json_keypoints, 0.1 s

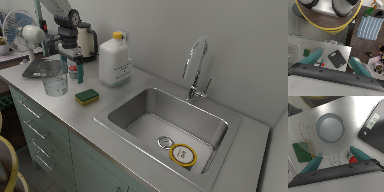R 607 -9 210, 0 0 -100, 1 100 0, 108. L 403 153 537, 0 0 -100, 0 100 0, 110. Camera 153 -731 681, 69 46 -56, 62 -77 12
{"right": {"points": [607.5, -8.4, 330.0, 606.5, -72.6, 210.2, 607.9, 55.0, 209.8]}, "left": {"points": [402.7, 153.0, 656.8, 402.5, 218.0, 536.8, 402.5, 88.0, 536.8]}}

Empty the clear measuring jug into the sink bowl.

{"right": {"points": [607.4, -7.9, 330.2, 606.8, -52.1, 210.3, 607.7, 35.6, 210.1]}, "left": {"points": [402.7, 152.9, 656.7, 402.6, 218.0, 536.8, 402.6, 88.0, 536.7]}}
